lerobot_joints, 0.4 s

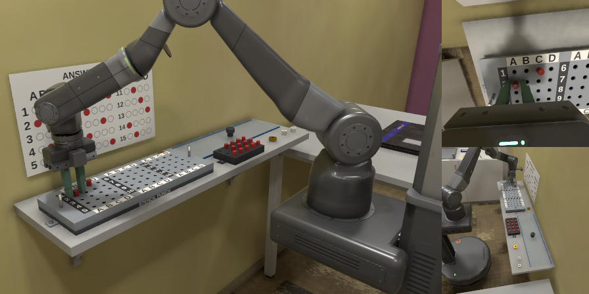R joints -43 58 61 0 61 44, 563 385 47, 0 0 -100, -1 -100 0, 21. Torso joints 487. Base. Camera -270 814 498, 61 -71 -36, -76 -65 1
{"j1.pos": -43.3, "j2.pos": 57.8, "j3.pos": 61.0, "j4.pos": 0.0, "j5.pos": 61.4, "j6.pos": 43.7, "grip.pos": 19, "t1.pos": 487.1, "forward.pos": 0.0, "left.pos": 0.0, "turn_left.pos": 0.0}

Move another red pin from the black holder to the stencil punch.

{"j1.pos": -42.5, "j2.pos": 53.4, "j3.pos": 63.0, "j4.pos": 0.0, "j5.pos": 63.7, "j6.pos": 42.9, "grip.pos": 19, "t1.pos": 487.1, "forward.pos": 0.0, "left.pos": 0.0, "turn_left.pos": 0.0}
